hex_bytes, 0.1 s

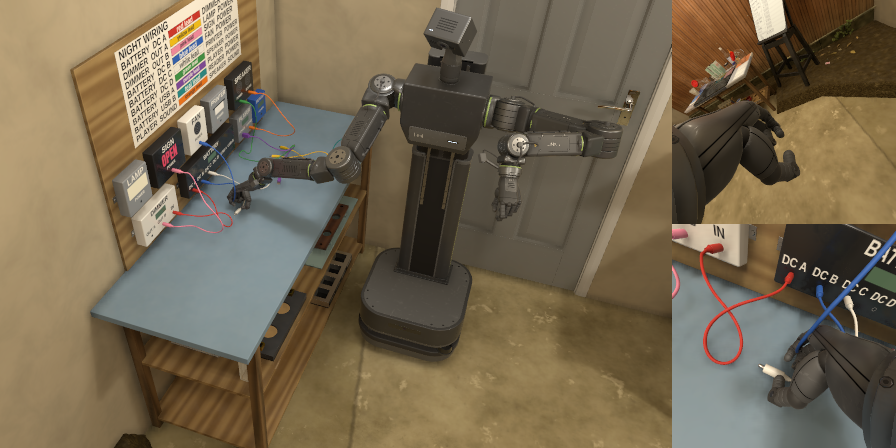R -314 1344 1700, -15 93 -34, -89 2 45, 14, tips 14 21 90, 14 58 91, 5 37 63, -8 34 56, -18 33 51. L 481 1058 1328, -14 99 0, -2 0 100, 12, tips 14 -22 91, 14 -57 91, 5 -36 62, -8 -34 56, -18 -33 50. Base. Camera 2120, 2 64 77, 100 -3 0

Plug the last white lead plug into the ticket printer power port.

7FE80E7F0800800800C637FF7DF8007FF8377FD800800800800800800800800800800800800800800800DAF800800800800800800800800800800800800800800800800800800
